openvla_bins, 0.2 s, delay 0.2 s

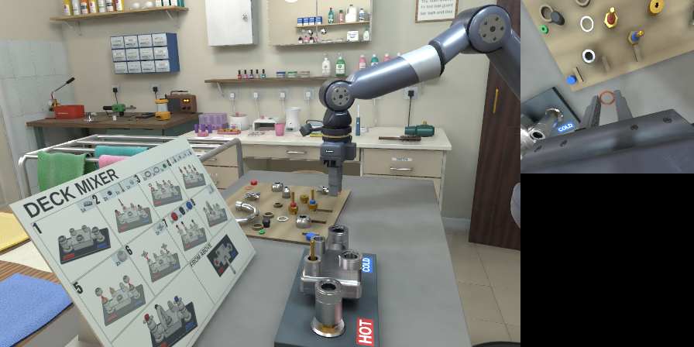R 181 37 939, 4 96 29, 41 -28 87, 27. Base. Camera 416, -4 -96 -28

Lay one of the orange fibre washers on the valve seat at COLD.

121 133 86 128 128 128 52 128 128 128
